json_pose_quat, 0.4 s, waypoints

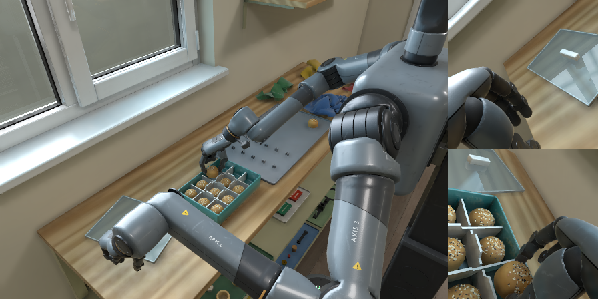R 560 84 64, 4 4 -100, 73 68 6, 22, tips 17 20 123, 26 72 125, 6 45 64, -14 42 57. L 399 540 168, 0 0 -100, -100 0 0, 29, tips 17 -24 123, 26 -70 125, 6 -70 124, -13 -40 67. Base. Camera -57 740 801, 52 -62 -59, -77 -64 -1
{"right": {"position": [0.560, 0.084, 0.064], "rotation": [0.014, 0.398, 0.917, 0.025], "gripper": 0.022, "thumb": [0.017, 0.020, 0.123], "index": [0.026, 0.072, 0.125], "middle": [0.006, 0.045, 0.064], "ring": [-0.014, 0.042, 0.057]}, "left": {"position": [0.399, 0.540, 0.168], "rotation": [0.000, 0.707, -0.707, 0.000], "gripper": 0.029, "thumb": [0.017, -0.024, 0.123], "index": [0.026, -0.070, 0.125], "middle": [0.006, -0.070, 0.124], "ring": [-0.013, -0.040, 0.067]}, "base": [0.000, 0.000, 0.000]}

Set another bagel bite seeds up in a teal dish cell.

{"right": {"position": [0.559, 0.084, 0.056], "rotation": [0.013, 0.399, 0.917, 0.024], "gripper": 0.007, "thumb": [0.018, 0.023, 0.123], "index": [0.025, 0.069, 0.124], "middle": [0.006, 0.044, 0.068], "ring": [-0.014, 0.041, 0.060]}, "left": {"index": [0.026, -0.070, 0.124], "middle": [0.006, -0.069, 0.124]}}
